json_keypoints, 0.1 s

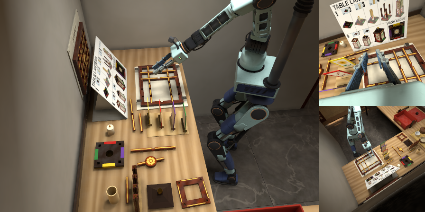R 525 199 205, 72 27 -65, 34 -94 -1, 30. Base. Camera 230 1299 1173, 17 -65 -74, -97 -25 0
{"arm": {"points": [439.1, 167.4, 282.7, 516.3, 222.9, 205.3, 533.5, 175.5, 205.0]}, "base": [0.0, 0.0, 0.000]}

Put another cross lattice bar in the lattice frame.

{"arm": {"points": [438.9, 167.5, 282.8, 516.2, 223.0, 205.4, 533.4, 175.6, 205.0]}, "base": [-8.1, 32.1, 0.000]}
